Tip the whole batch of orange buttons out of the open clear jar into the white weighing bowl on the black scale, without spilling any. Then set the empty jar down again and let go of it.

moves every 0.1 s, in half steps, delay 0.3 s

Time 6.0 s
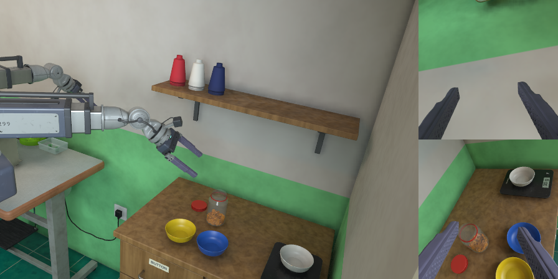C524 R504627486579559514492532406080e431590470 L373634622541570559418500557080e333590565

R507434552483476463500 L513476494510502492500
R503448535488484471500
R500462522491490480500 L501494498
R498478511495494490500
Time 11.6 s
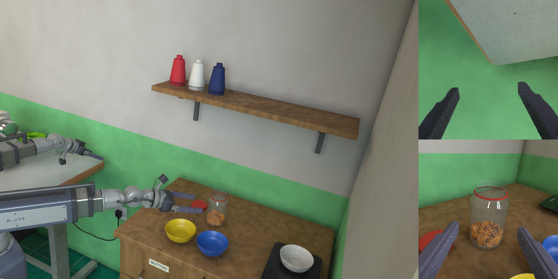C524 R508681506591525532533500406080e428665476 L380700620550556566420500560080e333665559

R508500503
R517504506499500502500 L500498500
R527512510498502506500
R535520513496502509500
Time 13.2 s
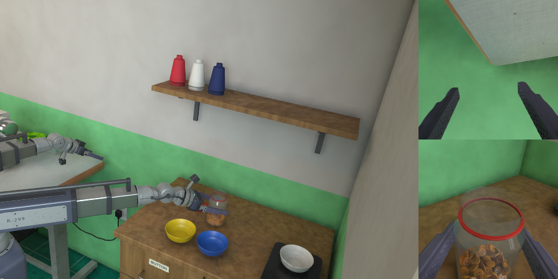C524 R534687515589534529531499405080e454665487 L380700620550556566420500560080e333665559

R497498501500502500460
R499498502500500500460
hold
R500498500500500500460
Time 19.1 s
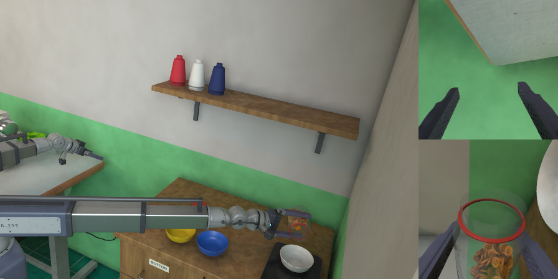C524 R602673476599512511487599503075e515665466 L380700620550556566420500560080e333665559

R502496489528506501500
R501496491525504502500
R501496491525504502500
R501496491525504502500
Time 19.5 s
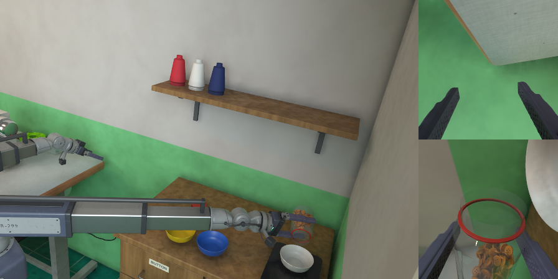C524 R604673473599513509485595527075e517665464 L380700620550556566420500560080e333665559

R498496492525504502500
R499494490526504500500
R498494489526504500500
R499494490526504500500
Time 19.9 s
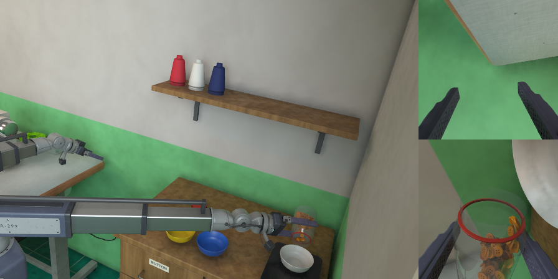C524 R605673471599513509485589543075e518665463 L380700620550556566420500560080e333665559

R498494489526504500500
R499492487526506500500
R497492486526506500500
R499492487526504500500
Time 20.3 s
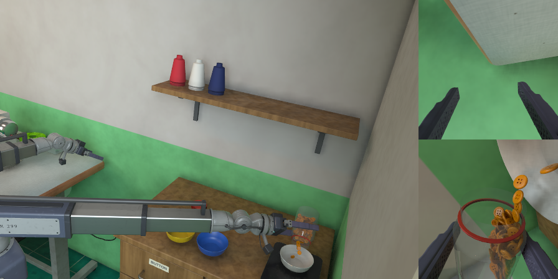C524 R605673469599512508485579559075e518665461 L380700620550556566420500560080e333665559

R497492486526504500500
R497492486526504500500
R496492488524504499500
R498492489526504500500
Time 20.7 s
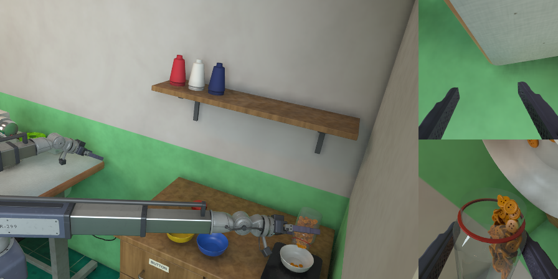C524 R605672466599511507487567573075e518665460 L380700620550556566420500560080e333665559

R498492489526504500500
R496492488526504500500
R496492488524504499500
R496492488524504499500
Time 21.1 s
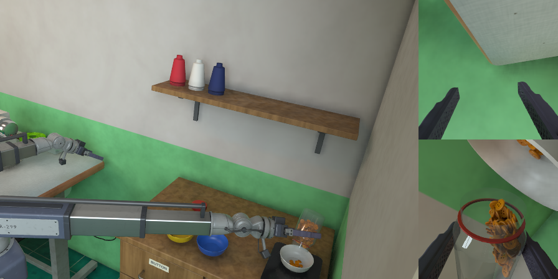C524 R605672464599510506489552585075e517665458 L380700620550556566420500560080e333665559

R497494486526504500500
R496494488526504500500
R498494489526504500500
R497492491524502499500
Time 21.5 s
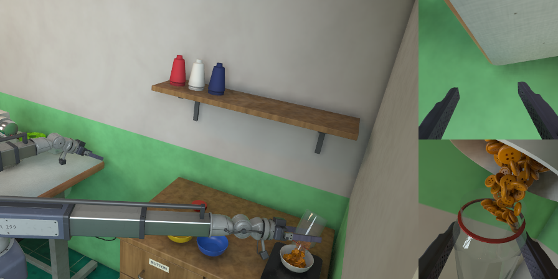C524 R604671461599509505492536593075e517665456 L380700620550556566420500560080e333665559

R497492491520502499500
R496494495513502499500
R498496499
hold
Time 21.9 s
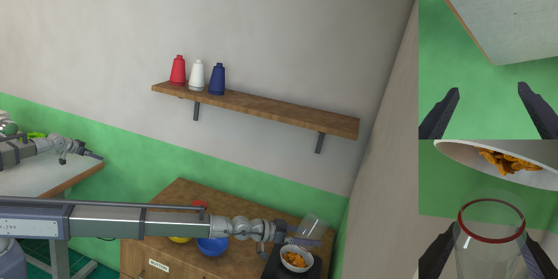C524 R604671459600508505494519598075e517665454 L380700620550556566420500560080e333665559

hold
hold
hold
R498498506488498500500
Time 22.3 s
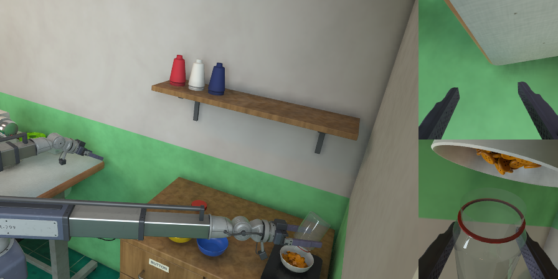C524 R604670458600508504494516599075e517665454 L380700620550556566420500560080e333665559

R500500512476496501500
R500500519460494500500
R501502524448494500500
R501504532436492499500
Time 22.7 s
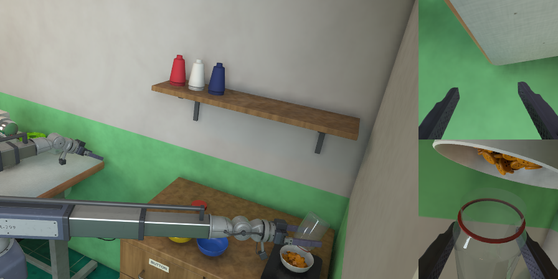C524 R604671459600508505494521598075e517665454 L380700620550556566420500560080e333665559

R501504536429490499500
R498504539426488497500
R497506538423486498500
R494504534424486496500
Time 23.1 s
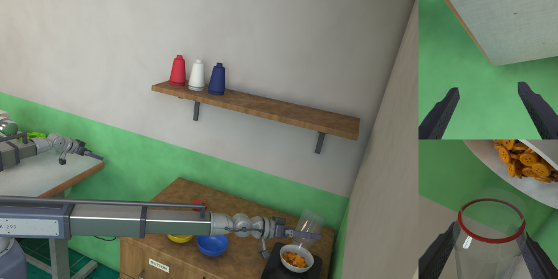C524 R605672465599511506489561579075e518665459 L380700620550556566420500560080e333665559

R492500531425486494500
R486494529424488492500
R477492528423486491500
R453490532424486489500
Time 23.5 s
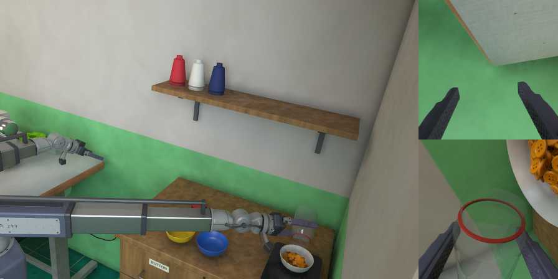C524 R604673472599513509485590541075e518665463 L380700620550556566420500560080e333665559

R428490534427486488500
R398488539435486487500
R381488540444486488500
R370490542448486488500
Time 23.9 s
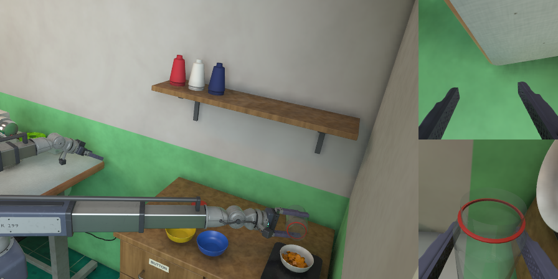C524 R598673478599512511490599489075e513665466 L380700620550556566420500560080e333665559

R369492544448486488500
R372494551444484488500
R375496553439482487500
R380498561438482486500
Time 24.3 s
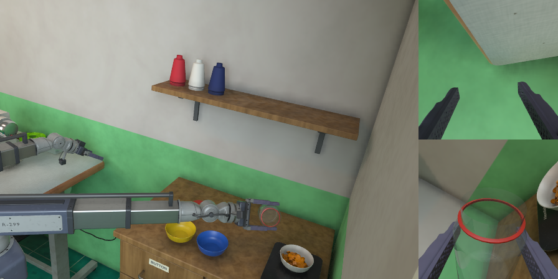C524 R575671486598510516500587451075e492665470 L380700620550556566420500560080e333665559

R381500566436480485500
R391502573434480484500
R406504572433478483500
R432514568430480486500
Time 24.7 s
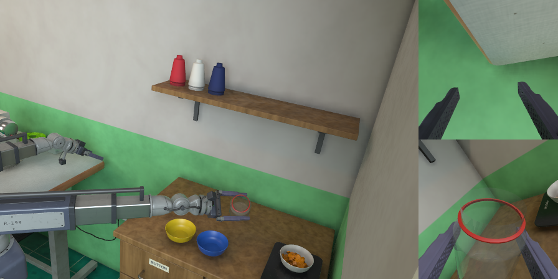C524 R547671498596509525516553417075e462665476 L380700620550556566420500560080e333665559

R455528562434482491500
R485546542452490507500
R505558522473498520500
R512554510488502523500
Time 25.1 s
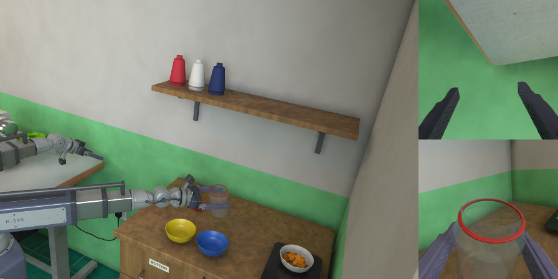C524 R533673510594513532530514406075e451665480 L380700620550556566420500560080e333665559

R509540504494502517500
R504524500495502511500
R503514499498502506500
hold
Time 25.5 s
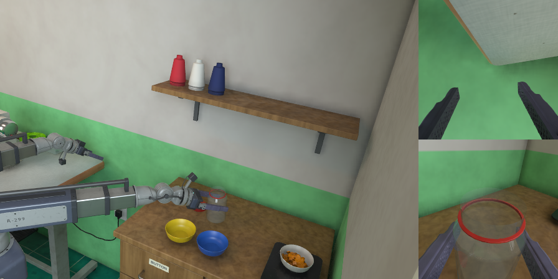C524 R533684515591529530532500405075e453665486 L380700620550556566420500560080e333665559

R499500502500500500500
hold
hold
hold
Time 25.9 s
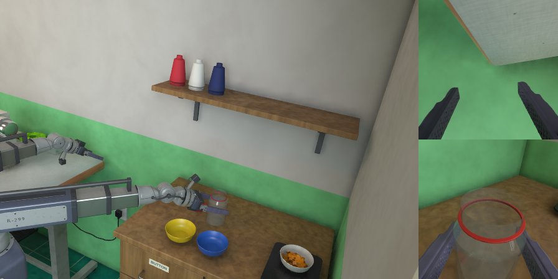C524 R534687515589534529531500405075e455665487 L380700620550556566420500560080e333665559

R498498499500500500510
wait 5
R492498497
R480498494
R462496489
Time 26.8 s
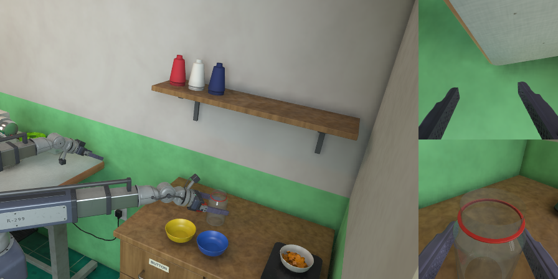C524 R534687515589534529531500405080e455665487 L380700620550556566420500560080e333665559

R442496484
R424492477500498496500
R410482473503498492500
R409474472505496489500
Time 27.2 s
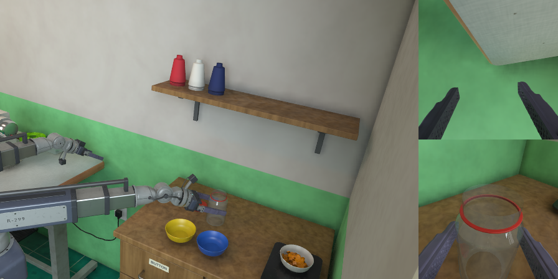C524 R530687514589534529531500405080e451665486 L380700620550556566420500560080e333665559

R415472474505496489500
R432476480504496491500
R449484486503498492500
R468490491
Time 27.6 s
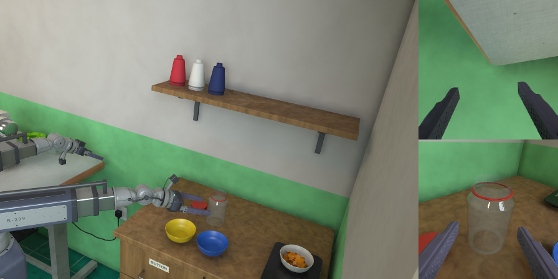C524 R514684508590530531532500405080e434665479 L380700620550556566420500560080e333665559

hold
hold
hold
hold
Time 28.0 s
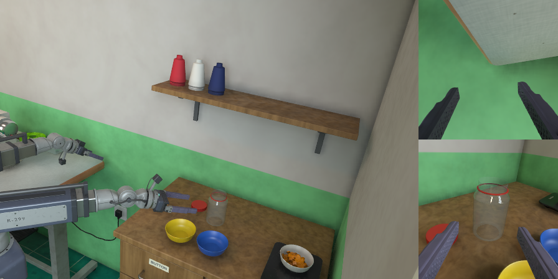C524 R503681505591525533534500406080e423665475 L380700620550556566420500560080e333665559

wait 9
R497498501
hold
hold
hold
hold
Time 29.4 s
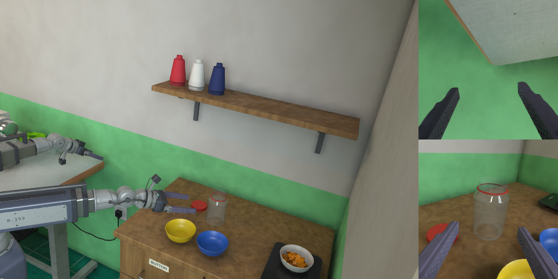C524 R502681505591524533534500406080e422665474 L380700620550556566420500560080e333665559

done
